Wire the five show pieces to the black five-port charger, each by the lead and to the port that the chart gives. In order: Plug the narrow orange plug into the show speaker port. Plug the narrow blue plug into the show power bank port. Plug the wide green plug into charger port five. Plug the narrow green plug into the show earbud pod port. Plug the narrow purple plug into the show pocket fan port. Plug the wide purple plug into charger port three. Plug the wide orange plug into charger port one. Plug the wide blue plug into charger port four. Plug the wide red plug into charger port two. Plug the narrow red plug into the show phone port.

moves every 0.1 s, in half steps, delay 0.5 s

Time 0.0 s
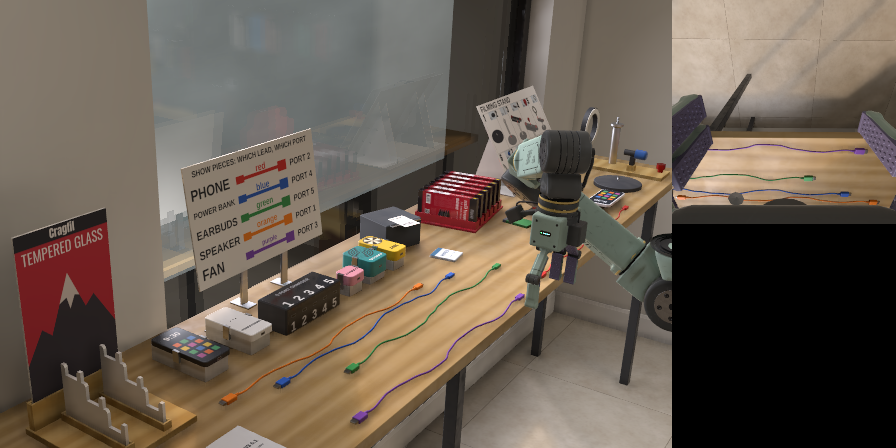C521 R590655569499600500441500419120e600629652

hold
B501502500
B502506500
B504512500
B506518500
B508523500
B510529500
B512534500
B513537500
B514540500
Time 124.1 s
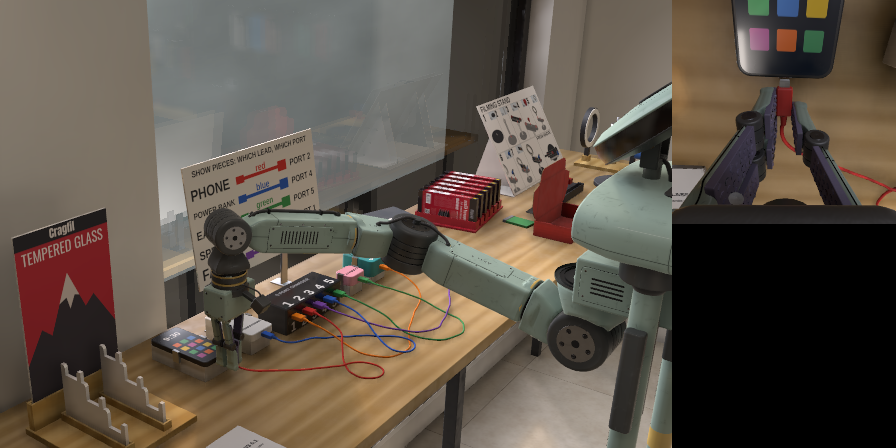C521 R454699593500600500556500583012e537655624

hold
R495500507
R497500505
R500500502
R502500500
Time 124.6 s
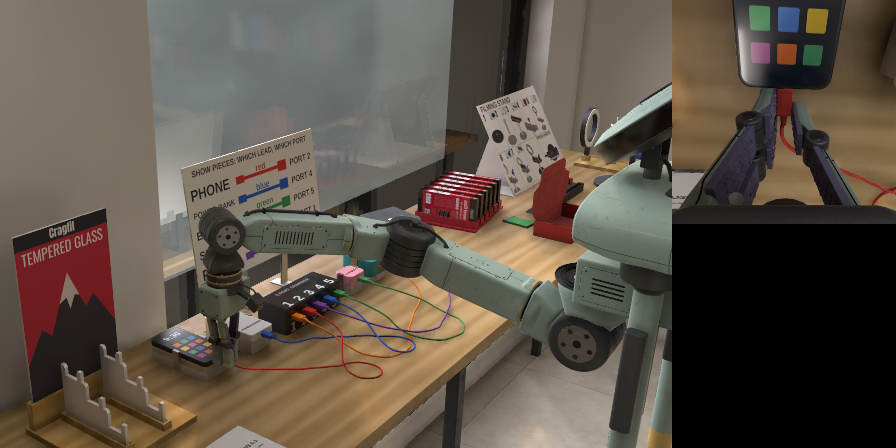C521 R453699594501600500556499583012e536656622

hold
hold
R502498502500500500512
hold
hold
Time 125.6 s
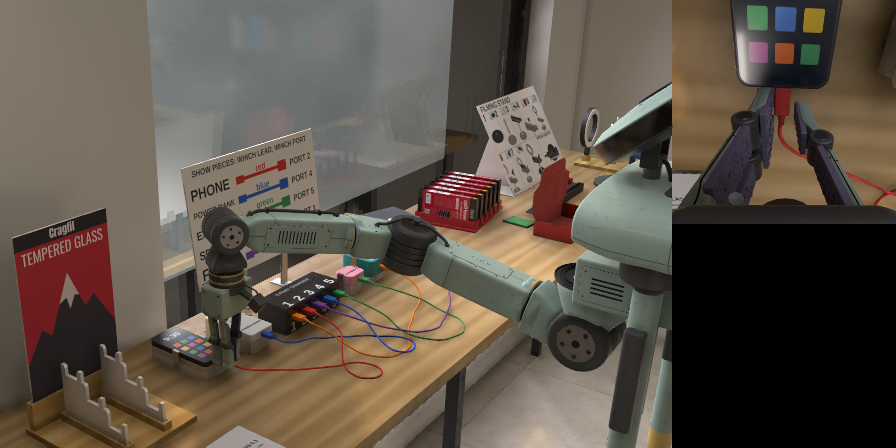C521 R453698594499600500556500583024e537655624

R518438495501500504500e515464506
R532424495502500512515e535454529
R554418496501500522500e564450563
R574422495500500530515
R584424496501500534500
R586426493503500534514e580486573
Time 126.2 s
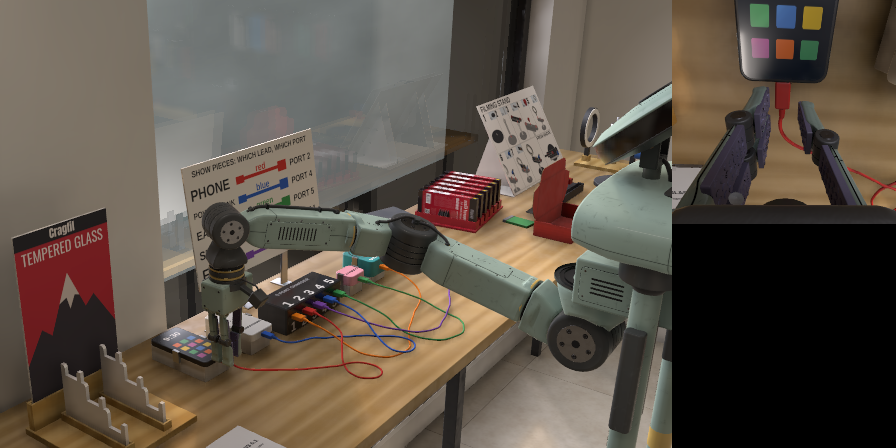C521 R454693594499600500556500583025e538652624

R576432495502500530500e565498557
R562442497500500526506e559492542
R546456497501500518500
R532470497500500512500
R516486498
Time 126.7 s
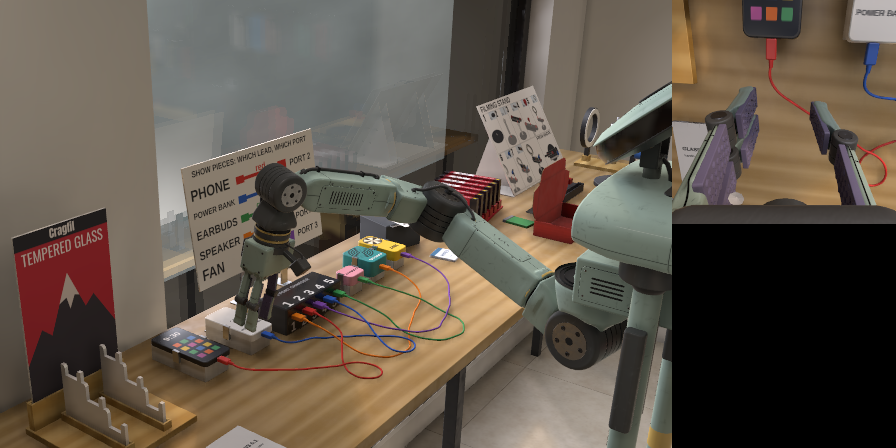C521 R471673592475597503555512583051e558642643

hold
R500500500
hold
hold
hold
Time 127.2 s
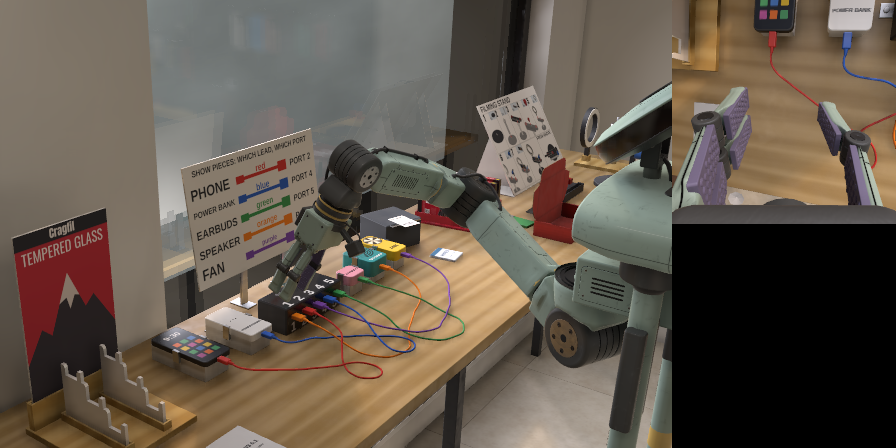C521 R485660591456590504551522583060e569640650

hold
hold
hold
hold
hold
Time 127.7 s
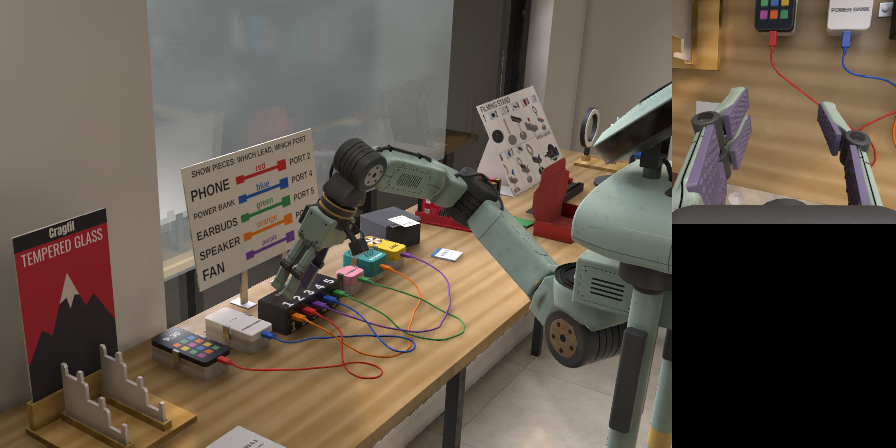C521 R485660591457590504552522583060e569640650

hold
hold
hold
hold
hold
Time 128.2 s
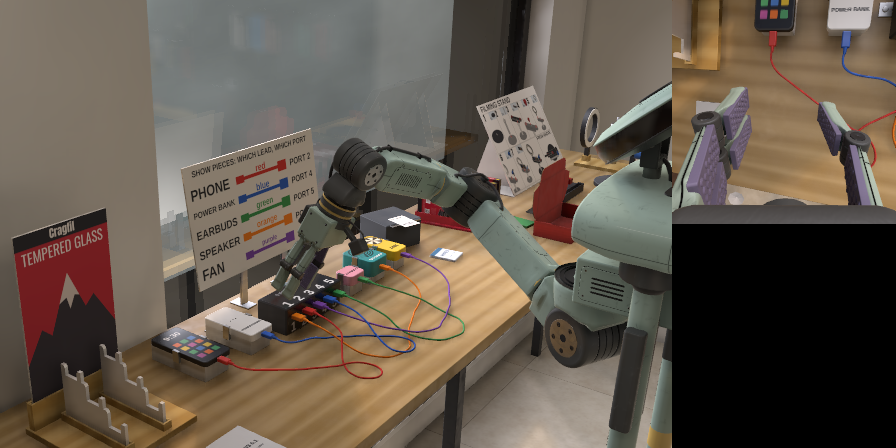C521 R485660591457590504552522583060e569640650

done
